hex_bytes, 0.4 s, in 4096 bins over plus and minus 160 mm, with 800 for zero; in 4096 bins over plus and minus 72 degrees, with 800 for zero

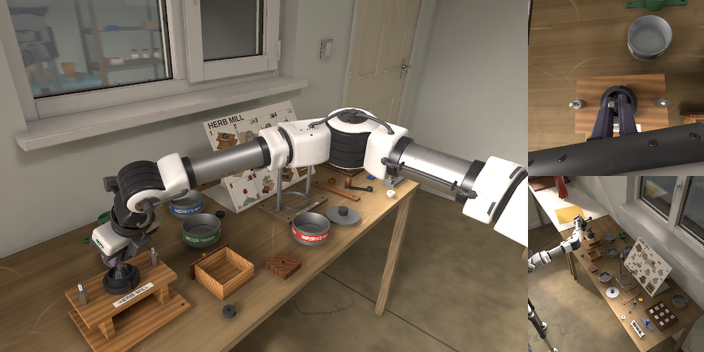R -278 448 530, -42 86 28, 55 0 84, 9. Base. Camera 590, 1 45 90, 100 -2 0

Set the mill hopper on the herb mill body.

800800800800800800A2A800800800
